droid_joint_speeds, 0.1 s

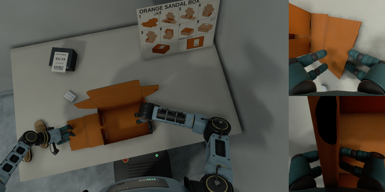R joints 46 28 -79 100 49 -88 -27, 381 -74 12, 1 -5 -100, -12 99 -5, 8, tips 19 -12 106, 19 13 106, -19 13 106, -19 -12 106. L joints 18 84 -60 97 128 -46 -92, 340 337 21, 8 -61 -79, -30 74 -60, 44, tips 19 32 115, 19 -28 113, -19 -29 113, -19 29 113. Torso joints 720. Base. Camera 251 -39 1118, 22 -3 -98, -13 -99 0

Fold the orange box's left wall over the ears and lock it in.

[0.00, -0.02, 0.00, -0.03, 0.03, -0.01, -0.03, 0.94, 0.000, 0.000, 0.000, 0.000, 0.000, 0.000, 0.000, 0.000, 0.000, 0.000, 0.013, -0.005, -0.37, -0.83, 1.19, -0.46, -1.01, -1.38, 0.17, 0.64, 0.000, -0.011, -0.005, 0.000, 0.000, 0.000, 0.000, 0.000, 0.000, 0.000, 0.000, 0.000, 0.002, 0.000, 0.000, 0.00]
